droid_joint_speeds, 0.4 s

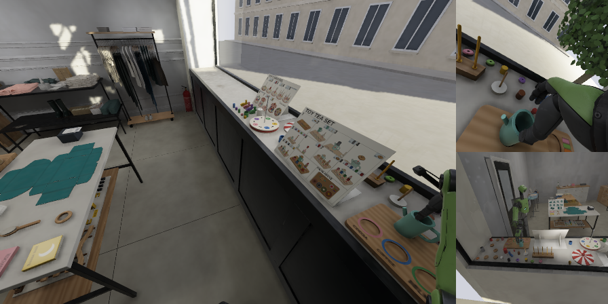R joints 42 35 78 -95 43, 593 -509 127, 2 -3 -100, 48 -88 4, 68, tips 15 6 125, 24 88 126, 6 88 125, -10 40 66. Torso joints 749. Base. Camera 130 29 599, 73 26 -63, 34 -94 0

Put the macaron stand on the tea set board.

[0.36, 0.03, -0.55, 0.21, -0.23, 0.29, 0.000, 0.000, 0.000, 0.000, 0.000, 0.000, 0.000, 0.000, 0.000, 0.000, 0.000, 0.000, 0.000, 0.000, 0.000, 0.000]
